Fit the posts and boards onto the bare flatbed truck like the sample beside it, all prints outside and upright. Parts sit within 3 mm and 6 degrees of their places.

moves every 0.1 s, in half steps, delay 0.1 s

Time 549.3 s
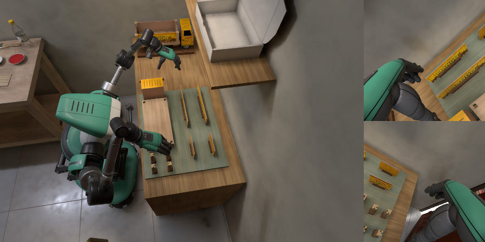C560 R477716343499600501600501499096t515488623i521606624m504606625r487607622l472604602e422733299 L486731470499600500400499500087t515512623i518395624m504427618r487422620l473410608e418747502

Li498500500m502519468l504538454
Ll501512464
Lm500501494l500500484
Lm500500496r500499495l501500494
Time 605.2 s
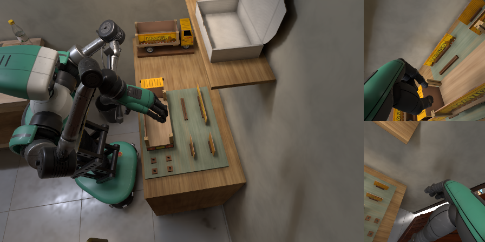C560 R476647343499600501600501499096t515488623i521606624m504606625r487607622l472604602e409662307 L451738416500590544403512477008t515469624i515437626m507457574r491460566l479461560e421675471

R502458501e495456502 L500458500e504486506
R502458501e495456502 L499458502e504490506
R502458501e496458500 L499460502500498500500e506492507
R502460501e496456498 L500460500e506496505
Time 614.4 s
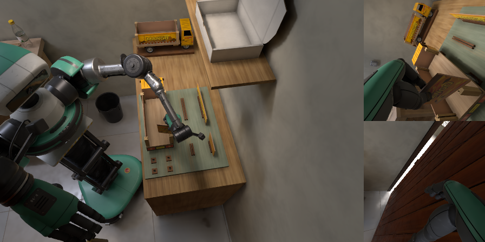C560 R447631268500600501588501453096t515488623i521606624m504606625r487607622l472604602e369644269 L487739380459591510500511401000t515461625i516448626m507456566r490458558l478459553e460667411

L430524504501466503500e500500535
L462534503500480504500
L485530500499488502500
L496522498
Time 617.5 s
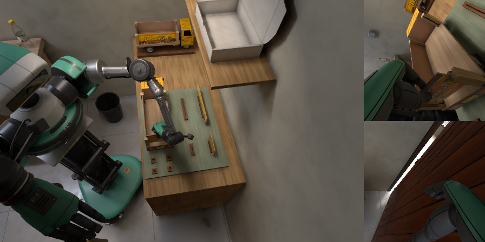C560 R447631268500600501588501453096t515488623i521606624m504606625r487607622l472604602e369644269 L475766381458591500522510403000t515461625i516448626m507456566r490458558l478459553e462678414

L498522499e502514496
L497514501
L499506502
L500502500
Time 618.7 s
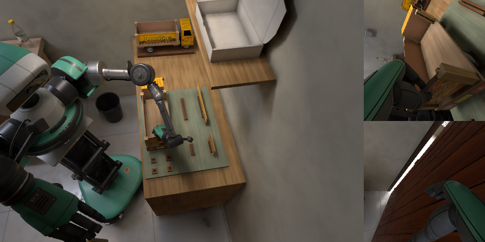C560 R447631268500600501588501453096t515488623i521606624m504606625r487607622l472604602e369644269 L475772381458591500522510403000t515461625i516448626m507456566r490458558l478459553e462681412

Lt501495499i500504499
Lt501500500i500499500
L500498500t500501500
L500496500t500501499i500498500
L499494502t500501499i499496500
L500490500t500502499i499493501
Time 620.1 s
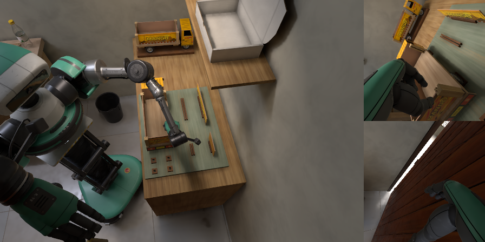C560 R447631268500600501588501453096t515488623i521606624m504606625r487607622l472604602e369644269 L494759382469594512489509401012t515472624i515434626m506457573r490459564l479461558e461676410

Re500500500 L624520507489574480500r500500502e505536537
L623522509487576481500r500501501e506542551
L623524509486574483500e500536553
L622530511485572485500
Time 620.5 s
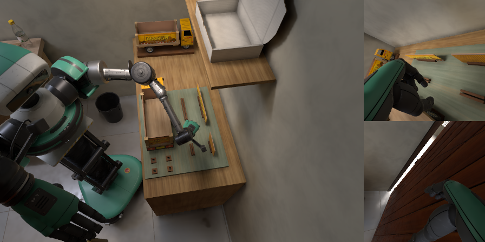C560 R447631268500600501588501453096t515488623i521606624m504606625r487607622l472604602e369644269 L521763383488598517441507419012t515472624i515434626m506457574r490459566l479461559e463683416

L617542508484568486500
L602564508483562488500
L574574507486552492500
L547576508490540493500
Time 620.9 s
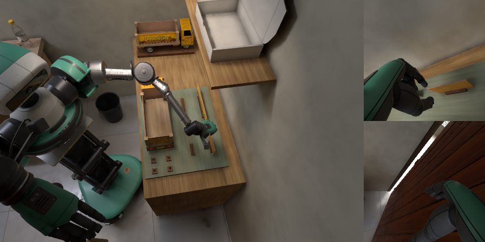C560 R447631268500600501588501453096t515488623i521606624m504606625r487607622l472604602e369644269 L545772384502600508411506455012t515472624i515434626m506457574r490460566l479461559e463691421

L523566504492524494500
L508548501495514498500
L500524500496506498500
L498508499
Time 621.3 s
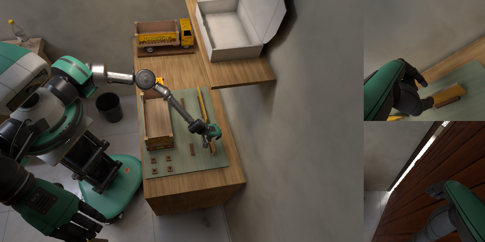C560 R447631268500600501588501453096t515488623i521606624m504606625r487607622l472604602e369644269 L552785385506600502404506474012t515472624i515434626m506457574r490460566l479461559e462700420

hold
L500502500
hold
hold
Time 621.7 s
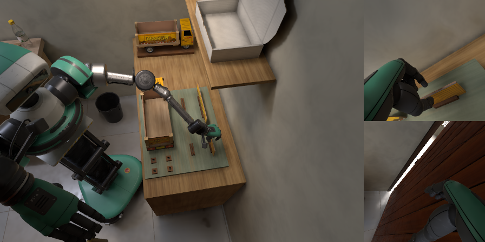C560 R447631268500600501588501453096t515488623i521606624m504606625r487607622l472604602e369644269 L552787385507600501404507474012t515472624i515434626m506457574r490460566l479461559e461701420

hold
Le498514510
L500498500e492526518
Le493528516
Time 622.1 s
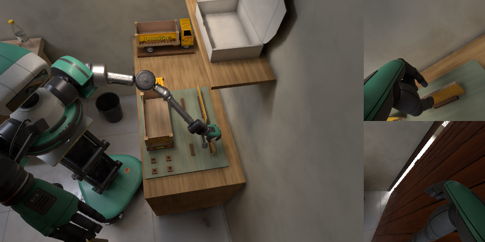C560 R447631268500600501588501453096t515488623i521606624m504606625r487607622l472604602e369644269 L552787385506600501404506474012t515472624i515434626m506457574r490460566l479461559e461702421

Le492524512
L499500502e491526509
L499498502501500498500e491528509
Le492526507
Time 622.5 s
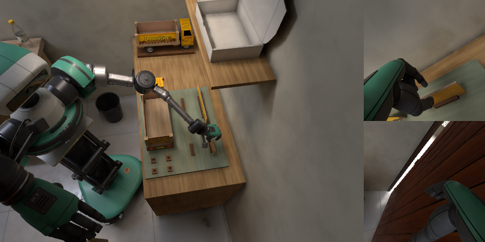C560 R447631268500600501588501453096t515488623i521606624m504606625r487607622l472604602e369644269 L552787385506600501404506474012t515472624i515434626m506457574r490460566l479461559e460708424

L500500500e491528505
Le493520501
hold
hold
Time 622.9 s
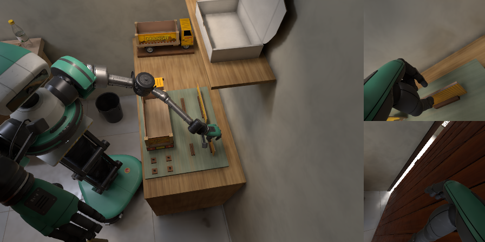C560 R447631268500600501588501453096t515488623i521606624m504606625r487607622l472604602e369644269 L552787385507600501404507474012t515472624i515434626m506457574r490460566l479461559e458713425

hold
L500500500
L500500500t500498500i500502500
L498506499t500495500i500505500
L495516496499500502500i500505500
L497524497t500495500i501506500
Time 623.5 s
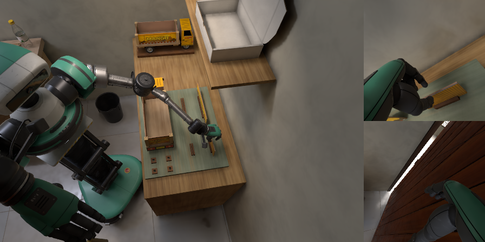C560 R447631268500600501588501453096t515488623i521606624m504606625r487607622l472604602e369644269 L552787385507600501404507474009t515470624i515436626m506457574r490460566l479461559e458713425

L499526497t500496500i501506500
L500520500t500496500i501506500
L500512500t500496500i501506500
L501506503t500495500i501506500
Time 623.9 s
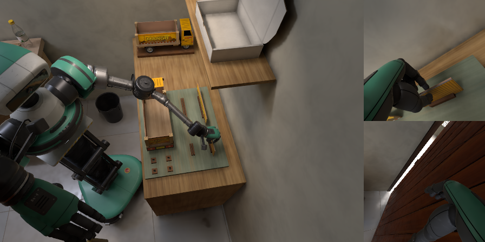C560 R447631268500600501588501453096t515488623i521606624m504606625r487607622l472604602e369644269 L552792384506600501404506474000t515465624i516443626m506457574r490460566l479461559e457716421

L500504500t499495500
Lt500498500
Lt500496498i500506498r500500499
Lt501494497i501508497m500500497r500500497l501499498
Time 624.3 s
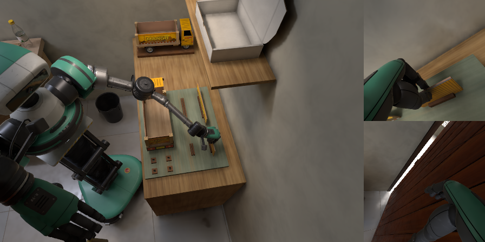C560 R447631268500600501588501453096t515488623i521606624m504606625r487607622l472604602e369644269 L552793384506600501404506474000t515462625i517447626m506457574r490460566l479461559e457716421

Lt501492497i501508497
Lt501491498m500500497r500500497l501500497
Lt501492498m500500497r500500497l500500498
Lm500500497r500500497l500500498
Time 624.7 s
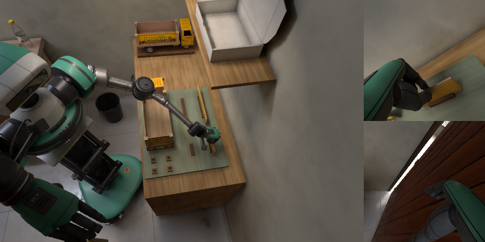C560 R447631268500600501588501453096t515488623i521606624m504606625r487607622l472604602e369644269 L552793384506600501404506474000t515462624i517448626m506457571r490460563l479460557e457716421

hold
Li501508498m500500497r500499498l500499498
L500484500
L499462502500502500500
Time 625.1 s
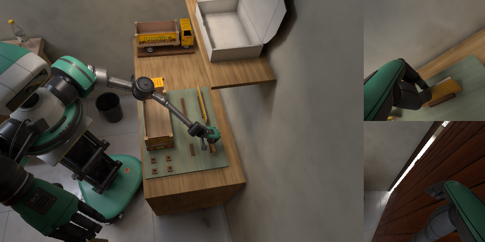C560 R447631268500600501588501453096t515488623i521606624m504606625r487607622l472604602e369644269 L552793384506600501404506474000t515461624i516448626m506457567r490460560l479460554e457716421

L485438513500510500500m500499499r499499499l500500499
L464422528500520500500
L439424549500530500500
L418438566499538502500e456448647
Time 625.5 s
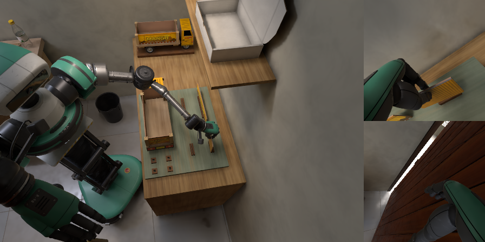C560 R447631268499600501588501453096t515488623i521606624m504606625r487607622l472604602e369644269 L547780388507600501402507484000t515461624i516448626m506456566r490459559l478459553e457711434

L407448575499542502500
L404452573499544502500
L405452571499548502500
L405454571499550502500
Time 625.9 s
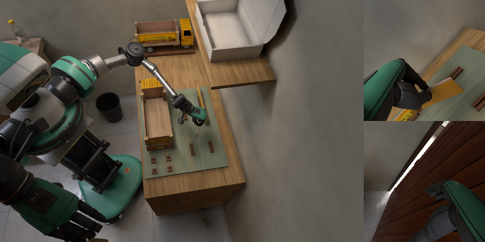C560 R447631268500600501588501453096t515488623i521606624m504606625r487607622l472604602e369644269 L528770403507600499401507514000t515461624i516448626m506456566r490459559l478460553e445700463

L406454574499552502500
L406454574499554502500
L408454573500552500500
L410454574502550501500e398452542
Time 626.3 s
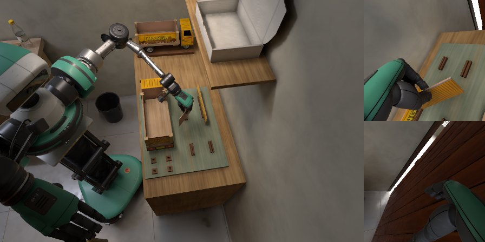C560 R447631268500600501588501453096t515488623i521606624m504606625r487607622l472604602e369644269 L508760418505600496413507549000t515461624i516448626m506456566r490459559l478460553e425687481

L410456574501550503500
L410454574499550502500
L408456573499550502500
L406454572499548502500
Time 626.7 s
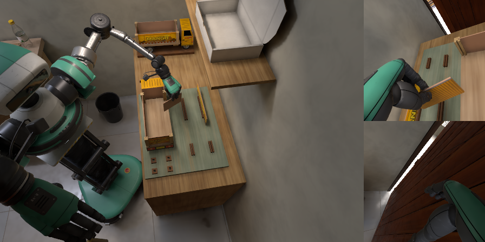C560 R447631268500600501588501453096t515488623i521606624m504606625r487607622l472604602e369644269 L489751433504600495436507576000t515461624i516448626m506456566r490459559l478460553e403679488

L406454572499546502500
L409456571498542504500
L419468564498536504500
L431484557499528502500
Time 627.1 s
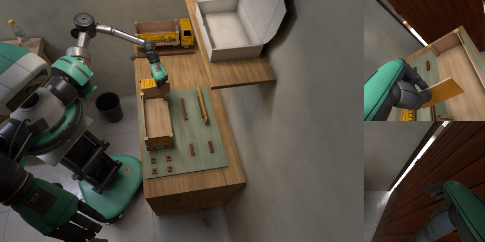C560 R447631268500600501588501453096t515488623i521606624m504606625r487607622l472604602e369644269 L470741447503600493462508592000t515461624i516448626m506456566r490459559l478460553e384680489

L452506540499518502500
L475524522499512502500
L492528507
L499520502
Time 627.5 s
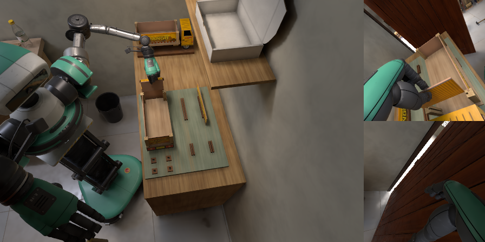C560 R447631268500600501588501453096t515488623i521606624m504606625r487607622l472604602e369644269 L462744454502600492474509596000t515461624i516448626m506456566r490459559l478460553e376681488

L502512501
L500508500
hold
L500500500
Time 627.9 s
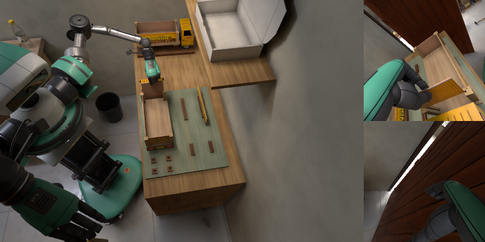C560 R447631268500600501588501453096t515488623i521606624m504606625r487607622l472604602e369644269 L462746454501600492474508596000t515461624i516448626m506456566r490459559l478460553e377682489

hold
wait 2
L497502501
L497508501497498501500
L497508501
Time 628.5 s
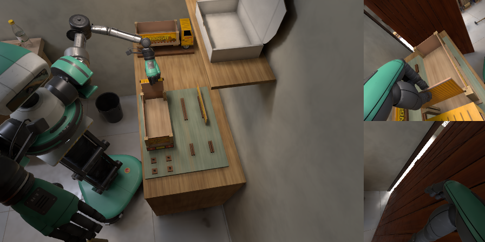C560 R447631268500600501588501453096t515488623i521606624m504606625r487607622l472604602e369644269 L462746454501600492474508596000t515461624i516448626m506456566r490459559l478460553e377682489

L500506500497500501500
L500506500
L500508500
L500510500
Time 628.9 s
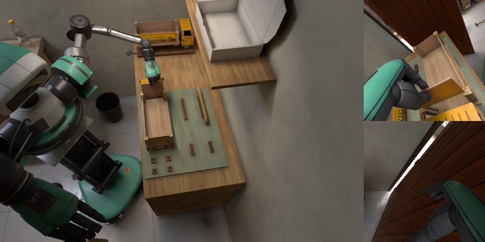C560 R447631268500600501588501453096t515488623i521606624m504606625r487607622l472604602e369644269 L461748454501599490474510596000t515461624i516448626m506456566r490459559l478460553e378682489

L500512500
hold
hold
L500500500
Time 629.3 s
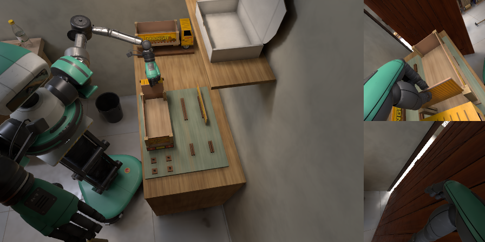C560 R447631268500600501588501453096t515488623i521606624m504606625r487607622l472604602e369644269 L461750454501599490474510596000t515461624i516448626m506456566r490459559l478460553e378683489

hold
hold
L498506499t502492498r500499499
L498516499
L500528500
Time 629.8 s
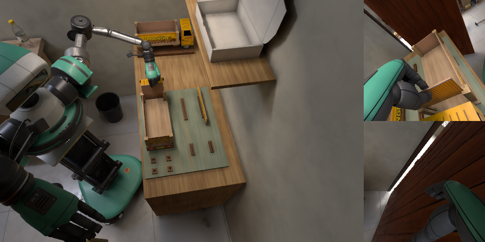C560 R447631268500600501588501453096t515488623i521606624m504606625r487607622l472604602e369644269 L461751454501600490474510596000t515461625i516448626m506456566r490458558l478460553e378683489

L500540500
L500546500
L500548500
L499548502
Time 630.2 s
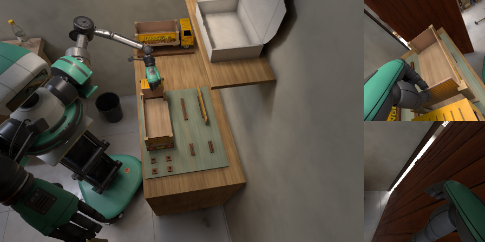C560 R447631268500600501588501453096t515488623i521606624m504606625r487607622l472604602e369644269 L461760454500599490474510596000t515461625i516448626m506456566r490458558l478460553e380684489

L499544502
L500536500
L500526500
L498518499
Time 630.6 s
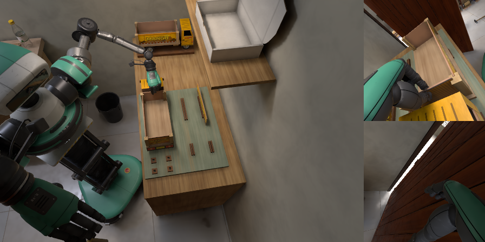C560 R447631268500600501588501453096t515488623i521606624m504606625r487607622l472604602e369644269 L461769454500599490474510596000t515461625i516448626m506456566r490458558l478460553e383687490

L498510499
L500504500
L500502500
hold
hold
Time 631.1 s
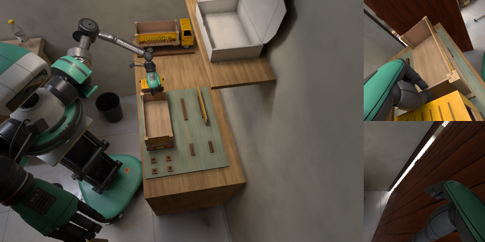C560 R447631268500600501588501453096t515488623i521606624m504606625r487607622l472604602e369644269 L461771454501600490474510596000t515461625i516448626m506456566r490458558l478460553e384687490

L500500500t502494498i501505498
Lt500498500i500502500
L500498500t500501500i500499500
L500496500t500502500i500499500
L500494500t500502500i500498500
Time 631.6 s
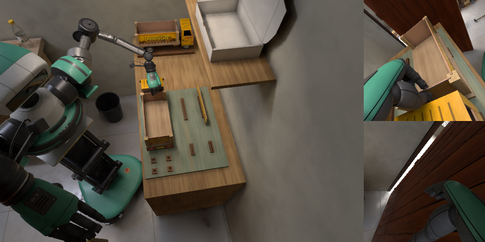C560 R447631268500600501588501453096t515488623i521606624m504606625r487607622l472604602e369644269 L461771454501600490474510596000t515462625i516447626m506456566r490458558l478460553e384687490

L500490500t500502500
L500474500500498500500t500505500i499493500m500500502r500501502l500500501
L504456500501494498500t500510500i498488500r500502503l500500503
L528440501502480496500t500507500i499490500m500500502r500502504
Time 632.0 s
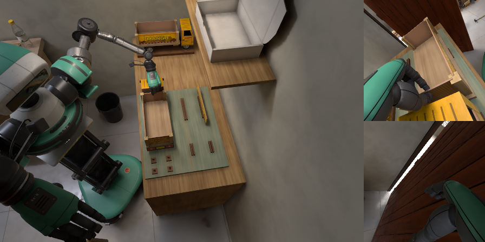C560 R447631268500600501588501453096t515488623i521606624m504606625r487607622l472604602e369644269 L461768454501600490473510596000t515465625i516444626m506456566r490458558l478460553e383687489

L556434503502464496500m500500502r500502503l500500503
L589462502502450495500m500500502r500501503
L615500503503440493500m500500502l500500502
L625528505506432492500m500500502r500500502
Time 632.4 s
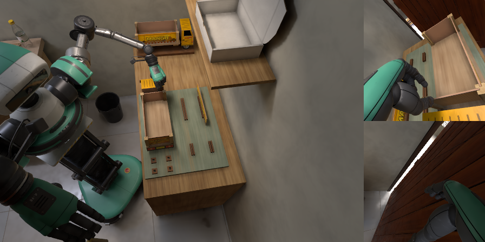C560 R446631268500600501588501453096t515488623i521606624m504606625r487607622l472604602e369644269 L472757455505600493452509587012t515472625i515434626m506456569r490461563l478460557e383683489

L620538506508432493500m500500502
L595534503508444493500m500500502r500499502l501500501
L569526498505458494500t500500499m500500502e573472484
L556520497504464495500m500500502l501501501e562482484
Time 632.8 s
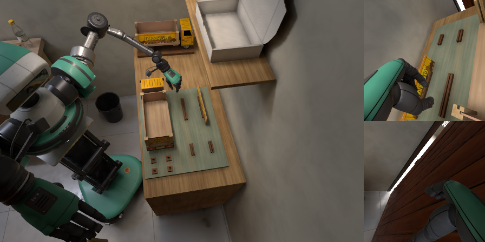C560 R447631268500600501588501453096t515488623i521606624m504606625r487607622l472604602e369644269 L496764456510600501418507557012t515472625i515434626m506456571r490460565l478460558e400678488

L552520497504466495500m500500502e554502487
L561524501506464496500i500501499
L575530503507456499500m500500501l500501501
L590534505508450497500
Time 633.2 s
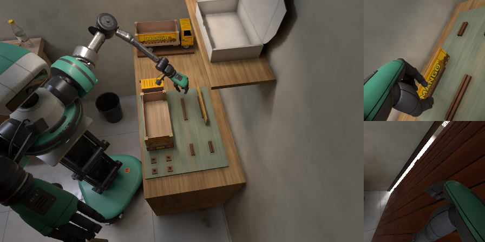C560 R447631268500600501588501453096t515488623i521606624m504606625r487607622l472604602e369644269 L508768456510599507406507534012t515472624i515434626m506456573r490460566l479460559e412678485

L602536506510444498500
L611542506512442499500
L601548504510448498500
L579556505509458500500
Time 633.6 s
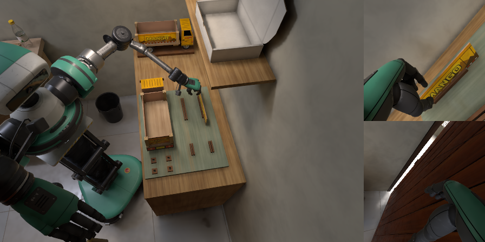C560 R447631268500600501588501453096t515488623i521606624m504606625r487607622l472604602e369644269 L529776457506599516400506497012t515472624i515435625m506456574r490460566l479461560e430692478

L544552504506472501500
L517544501504486500500
L503526503
L499510502503498499500
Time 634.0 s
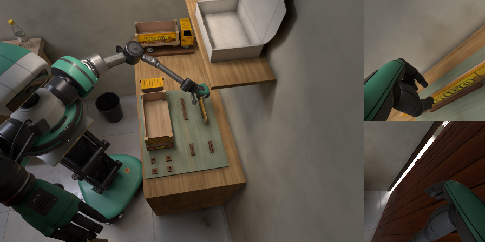C560 R447631268500600501588501453096t515488623i521606624m504606625r487607622l472604602e369644269 L540786458501598520403506476012t515472624i515435625m506456574r490460566l479461560e442702466

hold
hold
L500508500
L498518499t500496500i500503500
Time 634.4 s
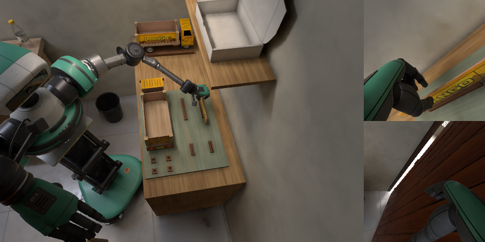C560 R447631268500600501588501453096t515488623i521606624m504606625r487607622l472604602e369644269 L540787458502598521403507475012t515472624i515435625m506456574r490460566l479461560e442702465

L498528499
L501530498i500503500
L503524499t500497500i500503500
L500516500t500497500i500503500
